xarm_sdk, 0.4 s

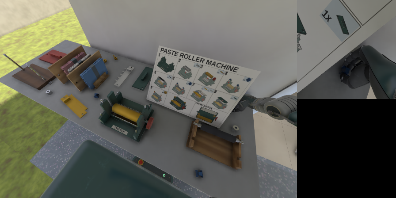R 569 -275 26, -1 0 -100, 95 31 -1, 17, tips 15 31 123, 21 63 125, 4 64 125, -13 59 122, -27 61 110. Base. Head 25 57. Camera 115 28 545, 50 24 -84, 43 -90 0
arm.set_servo_cartesian([569.3, -275.2, 26.2, -179.6, 0.0, 108.0])
arm.set_gripper_position(152)
arm.move_thumb(15.0, 31.3, 123.4)
arm.move_index(20.6, 62.9, 125.1)
arm.move_middle(3.9, 64.1, 124.6)
arm.move_ring(-12.5, 59.4, 121.9)
arm.move_little(-27.2, 61.1, 109.5)
base.move(0.0, 0.0, 0.0)
head.move(25.2, 56.7)

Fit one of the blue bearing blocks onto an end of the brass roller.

arm.set_servo_cartesian([569.7, -274.3, 80.1, -179.7, -0.1, 103.8])
arm.set_gripper_position(20)
arm.move_thumb(16.3, 40.4, 121.0)
arm.move_index(20.5, 55.6, 123.2)
arm.move_middle(4.0, 61.6, 123.8)
arm.move_ring(-12.5, 58.3, 121.9)
arm.move_little(-27.2, 60.9, 109.5)
base.move(0.1, 0.0, 0.0)
